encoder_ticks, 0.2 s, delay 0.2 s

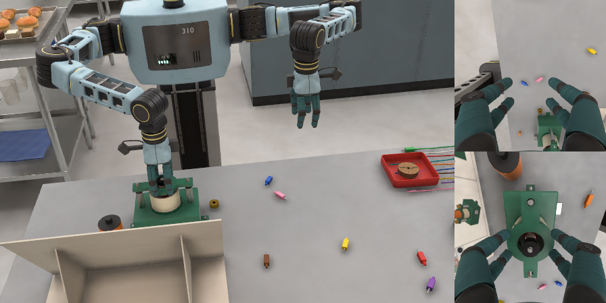R joints 98 20 -103 80 -81 82 57, 519 -59 144, 0 0 -100, -100 -3 0, 61, tips 19 -38 131, 19 39 131, -19 39 131, -19 -38 131. L joints 114 75 -101 114 -79 98 39, 414 326 236, 0 0 -100, 100 0 0, 54, tips 19 35 131, 19 -35 131, -19 -35 131, -19 34 131. Torso joints 685. Base. Camera 1477 76 885, -82 3 -57, 8 99 -6
3165,2272,879,2957,1129,2978,2699,61,19,-38,131,19,39,131,-19,39,131,-19,-38,131,3347,2904,896,3350,1144,3167,2496,54,19,35,131,19,-35,131,-19,-35,131,-19,34,131,685,0,0,2048

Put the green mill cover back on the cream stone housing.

3155,2269,873,2954,1121,2966,2699,46,19,-22,128,19,15,127,-19,13,126,-19,-14,127,3347,2904,896,3350,1144,3167,2496,54,19,35,131,19,-35,131,-19,-35,131,-19,35,131,685,0,0,2048
